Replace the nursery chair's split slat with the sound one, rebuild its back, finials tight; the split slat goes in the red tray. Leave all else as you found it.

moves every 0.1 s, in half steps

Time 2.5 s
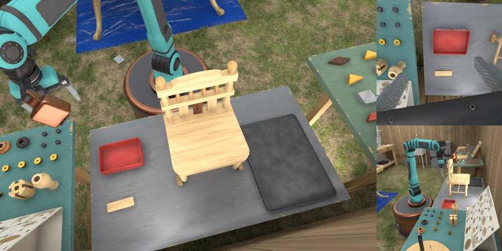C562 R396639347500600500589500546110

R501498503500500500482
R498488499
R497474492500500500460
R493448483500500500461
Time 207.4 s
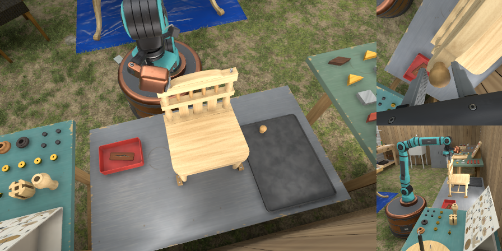C562 R474637363499600500593501463039

R498498501500360500500
R499498502499362498500
R498498502500362498500
R500498502500362498500
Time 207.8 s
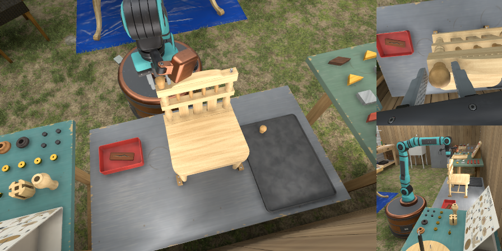C562 R474638363500600500590500544039

R499496502500360500500
R499496502500360500500
R497496503500360500500
R498498504500362500500
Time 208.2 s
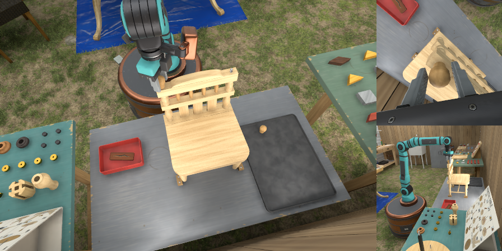C562 R474637363500600499527501596039

R499498503500362500500
R498498502500360500500
R498498502500360500500
R498498501502360501500
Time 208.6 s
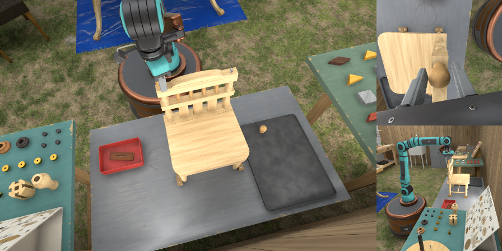C562 R474638363501600499447501585039

R498496504501362503500
R499496502500362503500
R500498503500368500500
R499498503500406500500
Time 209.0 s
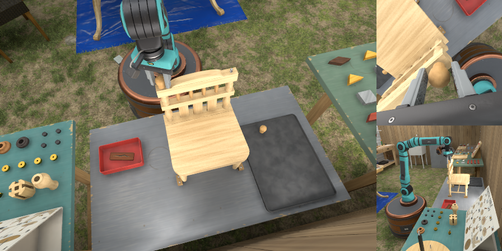C562 R474637363500600500402500520039

hold
hold
R498496502500498500460
hold
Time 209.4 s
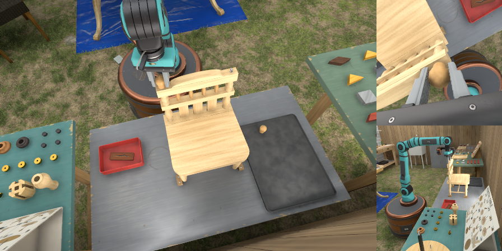C562 R474638363500600500400500507029

hold
hold
R498498502500508500500
R498498502500548500500
R498498502500592500500
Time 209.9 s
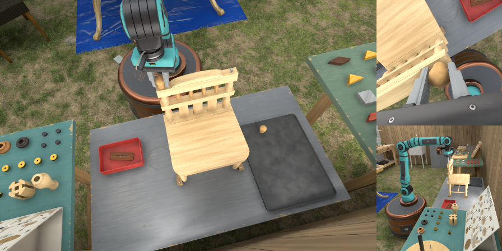C562 R474638363500600500401500514029

R498498502500626500500
R499498502500636500500
R499498503500638500500
R498498501500638500500
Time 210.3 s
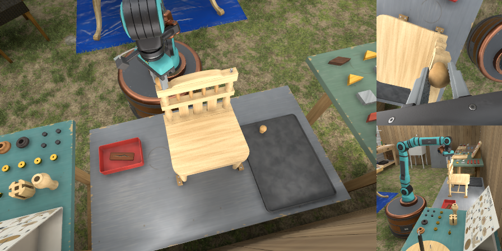C562 R474638363500600500439500579029

R499498502500640500500
R499498502500640500500
R498498501500640500500
R498498502500638500500
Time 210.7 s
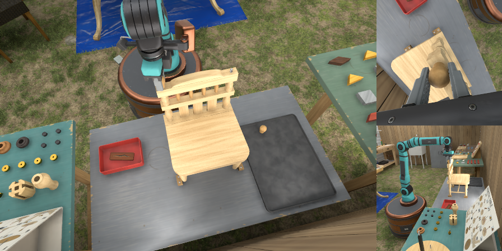C562 R474638363500600500518500598029

R498498502500640500500
R498498501500640500500
R498498501500640500500
R499498501499638499500
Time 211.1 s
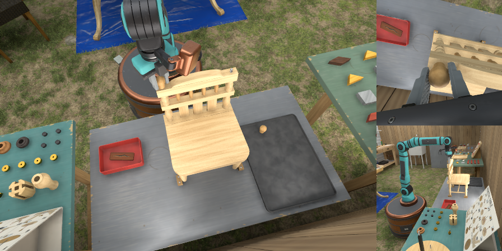C562 R474638363500600500585500553029

R499498502498638499500
R497498501498640499500
R498498502498640500500
R498498502498640500500
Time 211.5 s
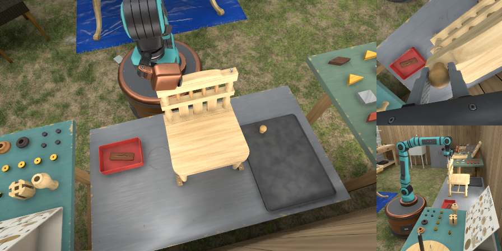C562 R474638363500600500596500472029

R498498501500638500500
R498498501500640500500
R498498501500640500500
R497498500499640502500
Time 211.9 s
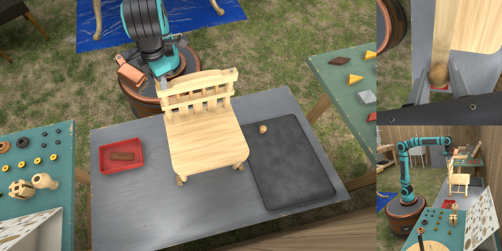C562 R475638363500600500544500410029

R497498501499638502500
R498498501500638502500
R498498502500640500500
R498498502500640500500
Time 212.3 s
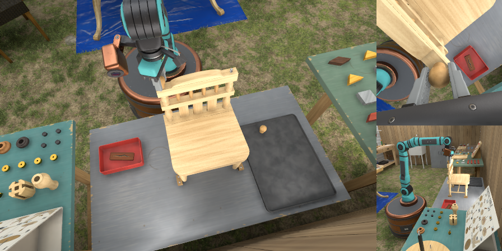C562 R475638363500600500463500407029

R497498503500640500500
R497498502500632500500
R497498503500592500500
R498498503500548500500
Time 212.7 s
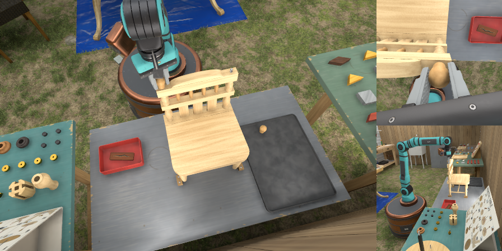C562 R474638363500600500409500459029

hold
hold
hold
R497498503500500500511
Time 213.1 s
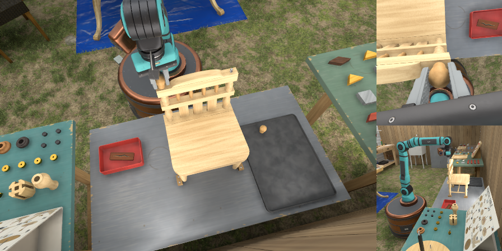C562 R474638363500600500407500464029

hold
hold
R499496502
R499496502500492500500
R499496502500454500500
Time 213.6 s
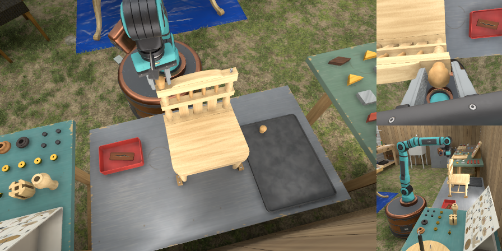C562 R474638363500600500407500464040

R499498502500408500500
R499498502500374500500
R499498502500364500500
R497496503500362500500
